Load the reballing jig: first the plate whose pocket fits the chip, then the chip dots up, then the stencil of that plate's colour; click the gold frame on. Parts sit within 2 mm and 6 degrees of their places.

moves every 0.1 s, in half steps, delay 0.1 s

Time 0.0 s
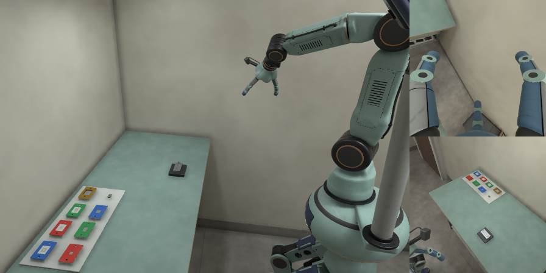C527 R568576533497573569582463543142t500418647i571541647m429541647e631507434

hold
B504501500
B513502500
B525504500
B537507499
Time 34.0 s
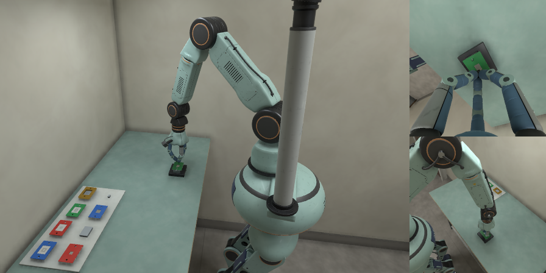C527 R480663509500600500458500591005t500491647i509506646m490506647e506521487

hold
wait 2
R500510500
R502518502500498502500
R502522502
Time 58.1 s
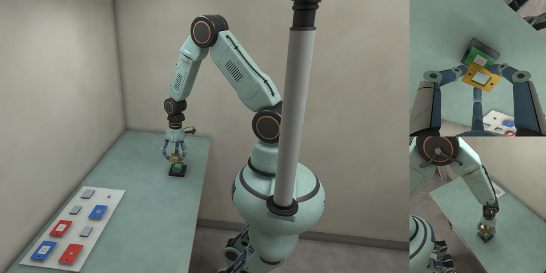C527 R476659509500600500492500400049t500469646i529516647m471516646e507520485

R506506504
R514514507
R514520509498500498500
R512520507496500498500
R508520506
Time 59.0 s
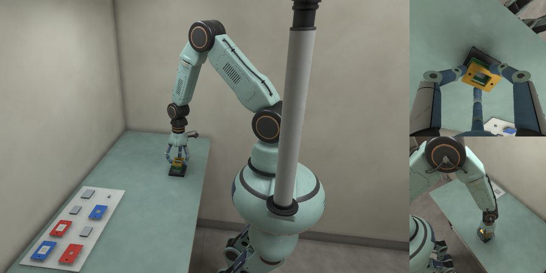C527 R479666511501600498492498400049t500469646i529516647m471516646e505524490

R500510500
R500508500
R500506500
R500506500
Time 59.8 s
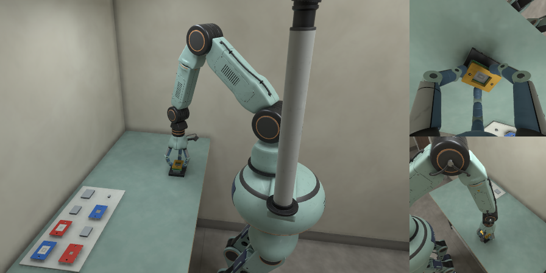C527 R479669511501600498492498400049t500469646i529516647m471516646e503527491

hold
Rt500502500i495498499m504498499
Rt500501500i500500501m501500500
R500496500t500498500i502501500m498501500
R500494500498500498500t500496500i504502500m497502500
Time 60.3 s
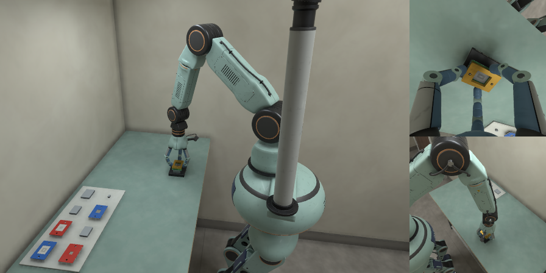C527 R479669511501600498492498400051t500468646i530517647m470517647e503527491

R500492500t500493500i504503499m495503500
R500488500500500500500
R500486500m498501500
R500486500
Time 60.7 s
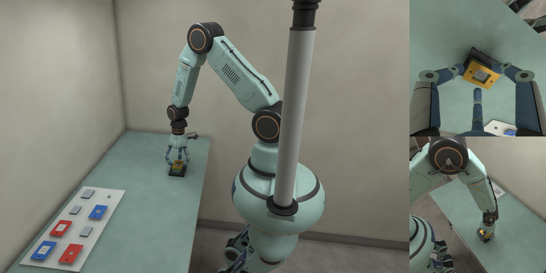C527 R479667511501600497492497400062t500462646i534519646m466519647e504526491

R500490500
R500494500
hold
hold
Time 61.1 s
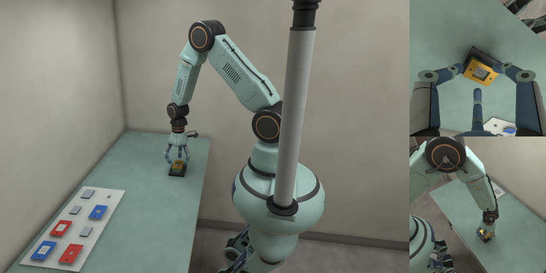C527 R479665511501600497492498400062t500461646i534520646m466519647e505524490

hold
R500498496t500512500i490494500m510494500
R500496492
R499496490502500502500t500512500i490494500m511494500
R499496490t500505500i496498500m505498500
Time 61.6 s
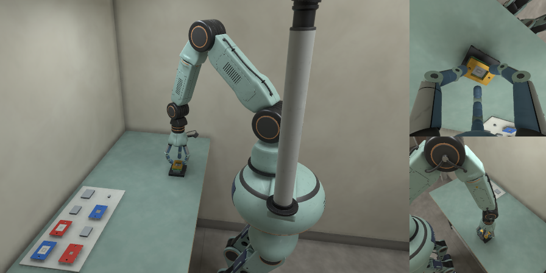C527 R479665510501600498492498400044t500471647i527515646m474515647e505524489

R500496492502500500500t500503500i496498500m504498500
R500496492502500500500t500503499i497498499m504498499
R500498494502502502500t500505498i493496497m507496497
R500498496t500501500i498499500m502499500
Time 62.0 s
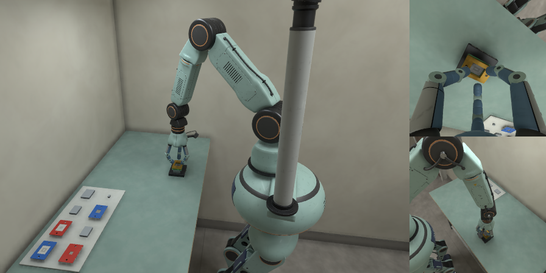C527 R479664508500600499492499400033t500476646i522513646m479512646e506522487

Rt500503499i496498499m504498498
Rt500497502i502501502m497502502
R500500500t500498501
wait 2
R500508500
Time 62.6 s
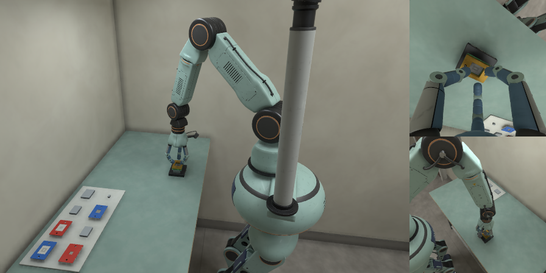C527 R479664508500600500491500400032t500476647i521512646m479512647e506522487

R500516498
R500516498
R500516500
R500516500
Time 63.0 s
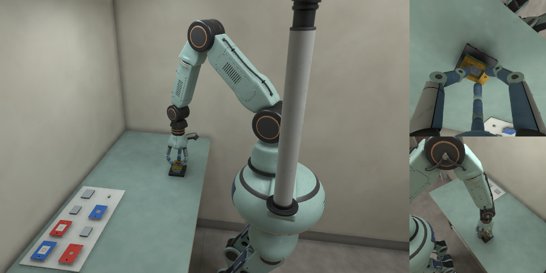C527 R479666507500600500491500400033t500476647i521512647m479512647e504524488

R500516500
R500524500
R500530500
R500534500t500499501i500500501
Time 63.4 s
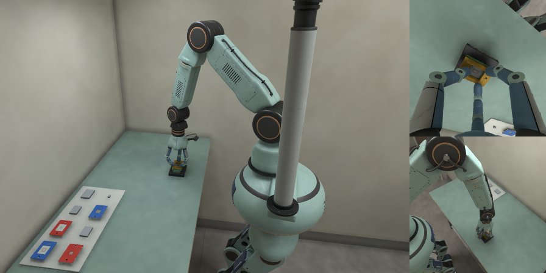C527 R479667507499600500491500400033t500476646i521512646m479513646e504524488

R500536500i500500501
R498502502500500500500t500499501m500499501
hold
Rt500501500m501499500
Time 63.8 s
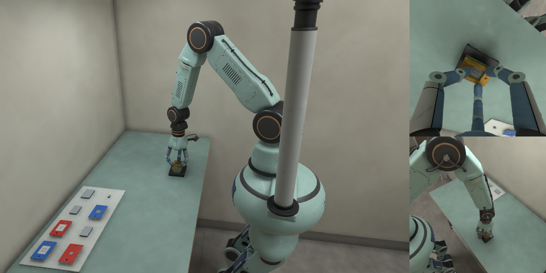C527 R479667508499600500491500400033t500476646i521513646m479513646e504524488

Ri499499500
hold
R500502500
R500500500
R500498500
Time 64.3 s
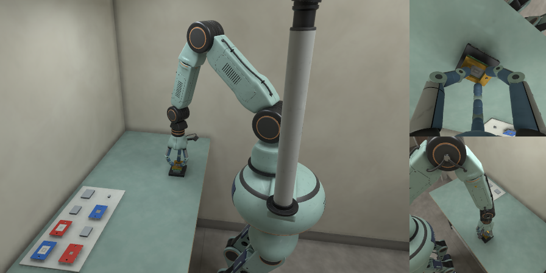C527 R479667508499600500491500400033t500476646i521512646m479513646e504524488

R500494500500500498500
R500490500t500499500i501500500m499500500
R502486498
R502484496
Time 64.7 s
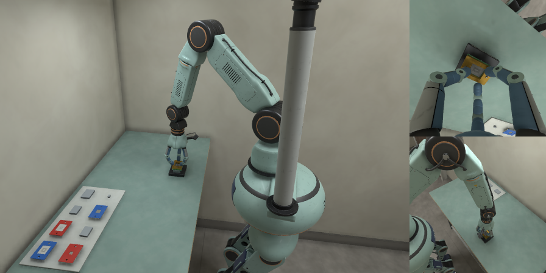C527 R479666508500600500491500400032t500476646i521512646m479512646e504524487

R502490498
R500496500
hold
hold
hold
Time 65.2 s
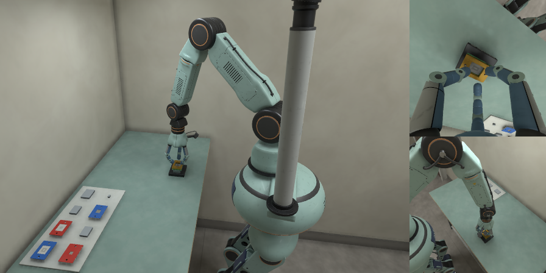C527 R479664507500600500491500400033t500476646i522512646m479512646e506522487

R500486500t500491500i507505500m493504500
R500472500t500486500i511507500m488507500
R502468500506500504500
R502470500512500505500m493504500
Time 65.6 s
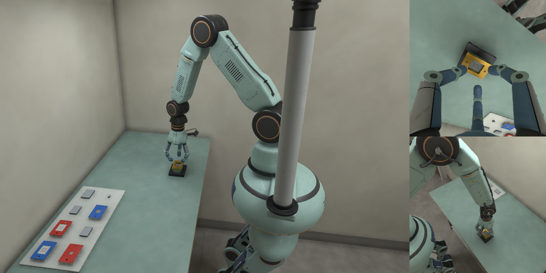C527 R479660507500600500491500400045t500469647i526515646m474515646e507520485

R502476498516500507500
R500480498518498507500
R500484500518500507500
R500484500518500507500
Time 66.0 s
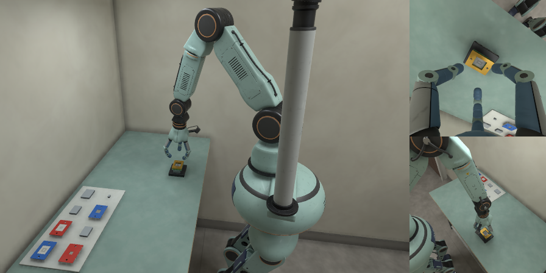C527 R479654508494599514491513401060t500462646i532519646m467519647e511514480

R500486500516500507500
R500490498516500505500
R500490498516500505500
R500488500514500505500
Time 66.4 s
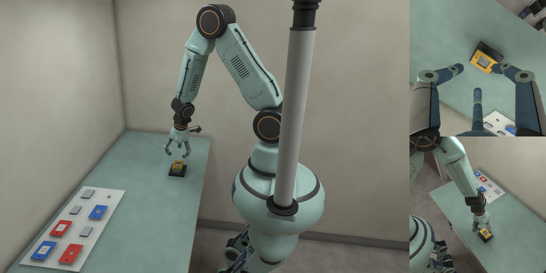C527 R479652508490596526491525404060t500462646i532519646m467519647e512511476

R500490500514500505500
R500488500522500509500
R498480500533500512500
R496472498541500516500
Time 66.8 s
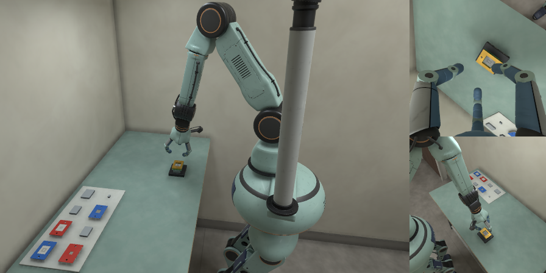C527 R479649508486592537489536407060t500462646i532519646m467519647e512510472

R496470498545502516500
R496470498543502516500
R496472500539500514500
R496474500535500510500
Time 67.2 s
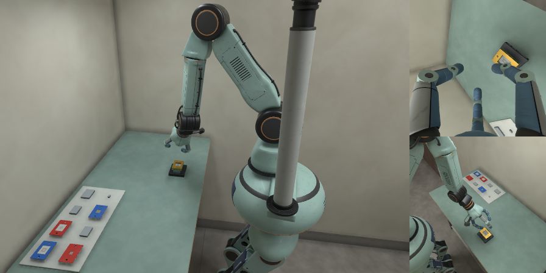C527 R478642508475571565483563424060t500462646i532519646m467519647e508511465

R498480502526502507500
R498486502518502505500
hold
hold
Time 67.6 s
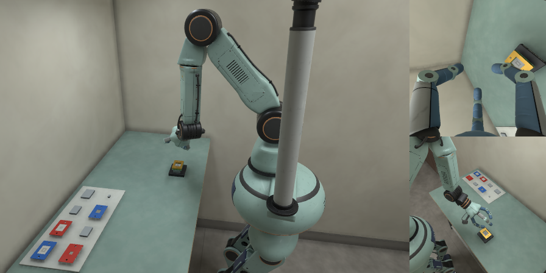C527 R477637509472558577479574436060t500462646i532519646m467519647e502515461

hold
hold
hold
hold
